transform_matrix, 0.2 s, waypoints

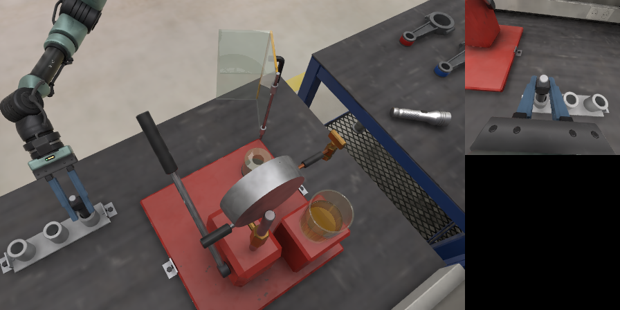R 432 -374 99, 82 0 -57, -1 -100 0, 24. Camera 777 -267 798, -37 31 -88, 54 84 7
matrix: 0.572 -0.005 0.820 0.432 -0.002 -1.000 -0.005 -0.374 0.820 0.001 -0.572 0.099; gripper: 0.024

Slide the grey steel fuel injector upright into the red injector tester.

matrix: 0.571 -0.005 0.821 0.431 -0.003 -1.000 -0.004 -0.373 0.821 0.000 -0.571 0.109; gripper: 0.000
